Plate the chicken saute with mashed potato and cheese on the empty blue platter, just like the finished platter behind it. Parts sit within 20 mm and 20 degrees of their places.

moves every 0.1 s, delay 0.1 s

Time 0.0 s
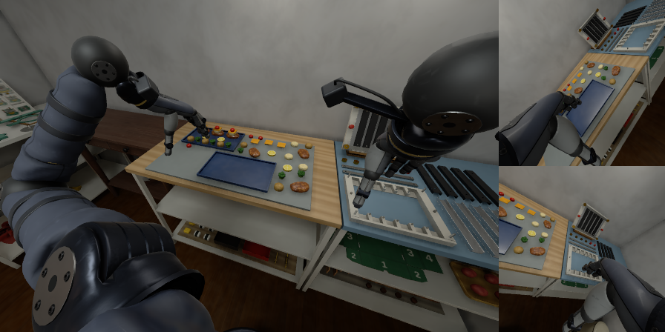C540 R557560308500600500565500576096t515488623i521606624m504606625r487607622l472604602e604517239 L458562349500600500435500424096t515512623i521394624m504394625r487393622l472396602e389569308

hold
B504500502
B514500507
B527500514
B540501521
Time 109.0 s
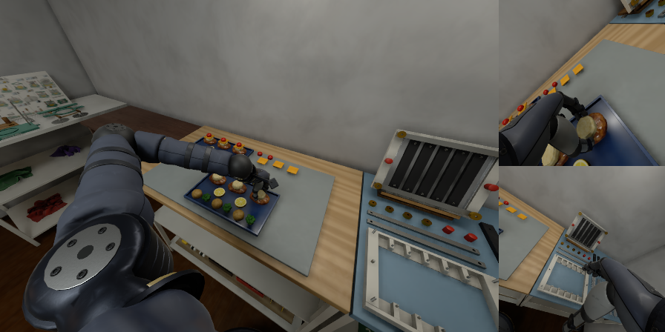C540 R575549257500600500565500576096t515488623i521606624m504606625r487607622l472604602e620520188 L510628362500600500445500416040t515485625i524431626m507430626r490459561l478460555e418558339

Lt500502500i500497500m500497500
L500498500t500503500i500496500m500496500
L500494500t500504500i500495500m500496500
L500488501t500510500i500486500m500486500r500500502l500500502
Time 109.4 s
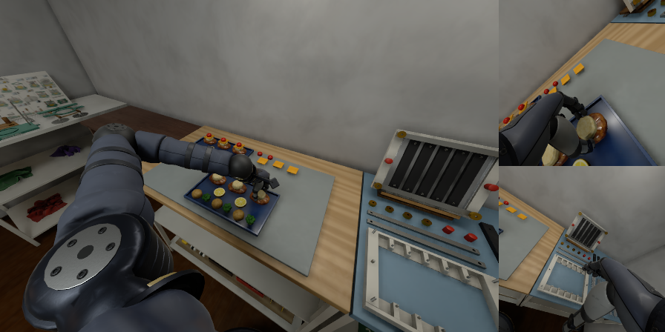C540 R575549257500600500565500576096t515488623i521606624m504606625r487607622l472604602e620520188 L510627362500600500446500416047t515488625i524426626m507426626r490459561l478460555e418557339

L502484505t500508500i500486500m500486500r500501503l501501503
L508483516t500503499r500501503
L514486529500499500500r500500502l500500502
L520492540500498500500t500499500m499499499r500500502l500500501
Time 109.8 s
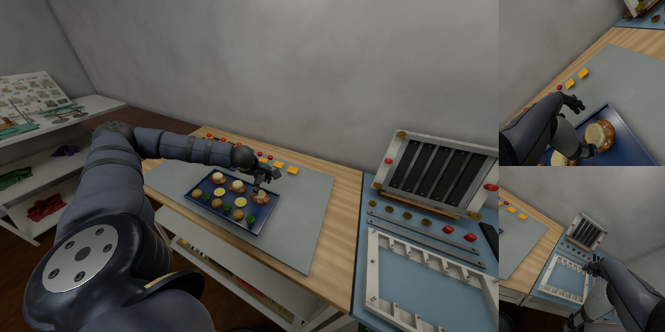C540 R575549257500600500565500576096t515488623i521606624m504606625r487607622l472604602e620520188 L514620369500600500446500416067t515494624i524412626m507413626r490460564l479461558e421556341

L523498546l500500501e530495514
L524502548500499500500e533494514
L523504548501498500500i500500499
L522506548
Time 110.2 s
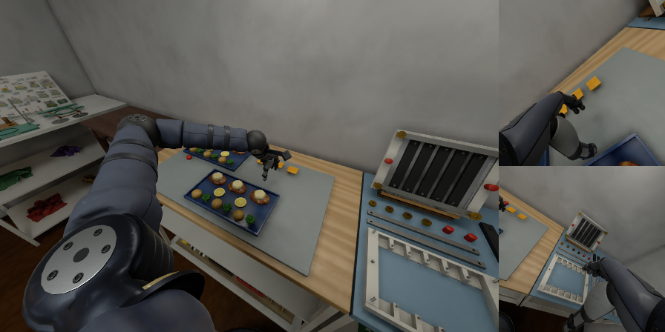C540 R575549257500600500565500576096t515488623i521606624m504606625r487607622l472604602e620520188 L523621389499600500448499415067t515494624i524412626m506412625r490460566l478461559e434554346

L523507548501498499500
L522507547
L521507543501499500500
L517506535501499500500e534505504
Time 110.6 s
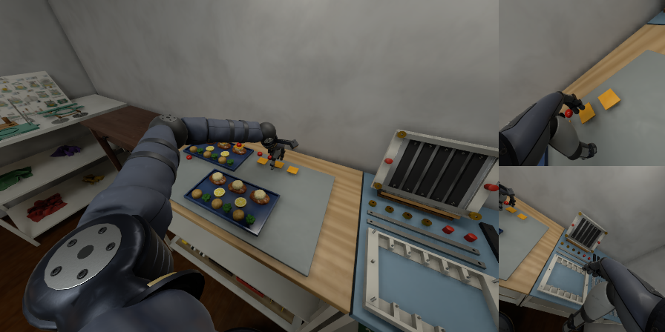C540 R575549257500600500565500576096t515488623i521606624m504606625r487607622l472604602e620520188 L532623409500600500450500414067t515494624i524412625m506412625r490460566l478461559e451557350

L512505526e529504503
L506502515501499500500
hold
hold
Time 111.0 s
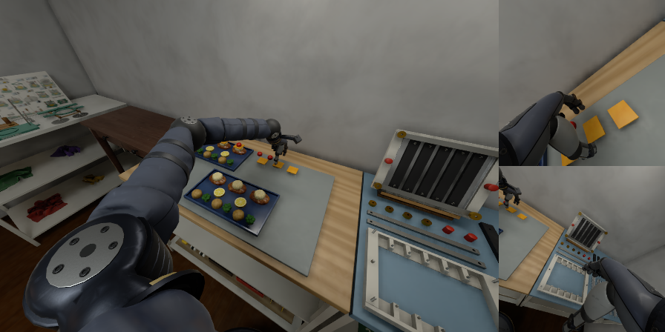C540 R575549257500600500565500576096t515488623i521606624m504606625r487607622l472604602e620520188 L536625416500600500451500413067t515494624i524412625m506412625r490460566l478461559e458558351

hold
L500508500t500496500i500506500m500504500
L500516500t500495500m500505500
L500520500i500506500m500505500
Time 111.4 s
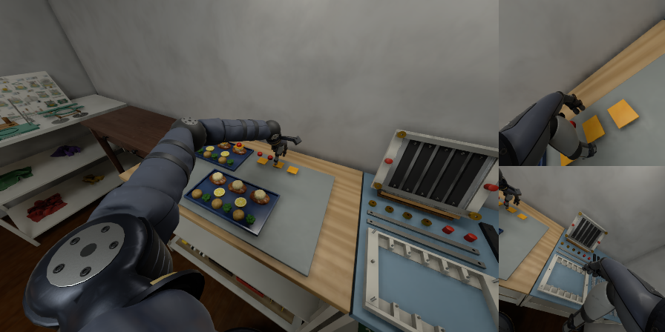C540 R575549257500600500565500576096t515488623i521606624m504606625r487607622l472604602e620520188 L536628416500600500451500413060t515491624i524417625m506416625r490460566l478461559e459560351

L500518500t500496500i500506500m500505500
L500513500t500496500m500505500
L500508500t500496500i500505500m500505500
L500504499t500496500i500505500m500505500
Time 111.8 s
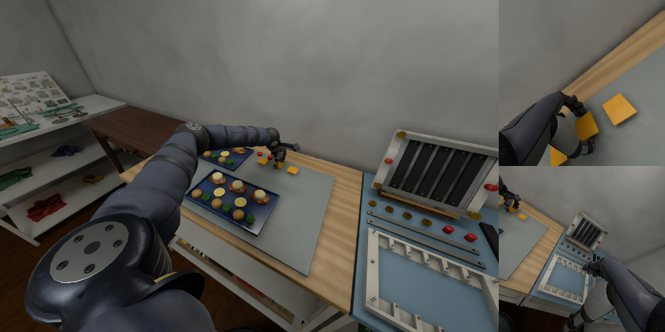C540 R575549257500600500565500576096t515488623i521606624m504606625r487607622l472604602e620520188 L536634416500600500451500413049t515487624i524423625m506422625r490460566l478461559e460562351

Lt500496500m500505500
Lt500496500i500504500m500504500
Lt500501500i500499500m500504500
Lt500497500i499501500m500501500
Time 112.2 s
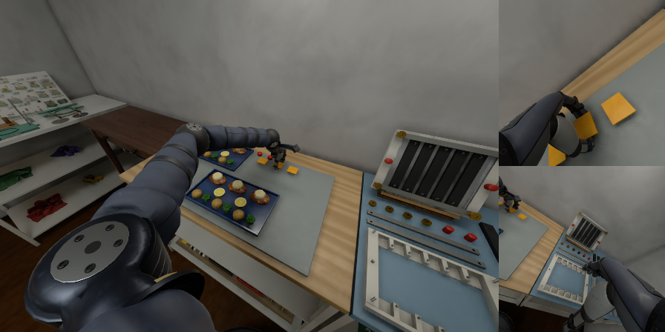C540 R575549257500600500565500576096t515488623i521606624m504606625r487607622l472604602e620520188 L536634416500600500451500413044t515485625i524426625m506426625r490460566l478461559e460563351

Lt500495499r500500498l501500498
Lt500493499i500502500r500500497
Lm500502500r500500497l501500497
L500499500t500496500i500503500m500503499r500499498
